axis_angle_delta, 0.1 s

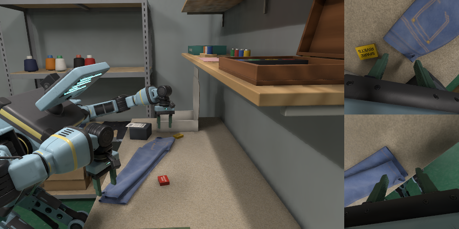R 447 -226 77, -1 11 -99, -45 -89 -10, 61. L 579 420 93, -1 -12 -99, -91 -42 6, 58. Base. Camera 756 -986 561, -9 96 -27, 100 9 -1

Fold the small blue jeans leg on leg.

right position: 0.3 0.6 -0.4; rotation: -0.21 -0.21 0.96 2.5; gripper: 5.6
left position: 0.0 -0.3 -0.2; rotation: 0.02 0.11 0.99 9.0
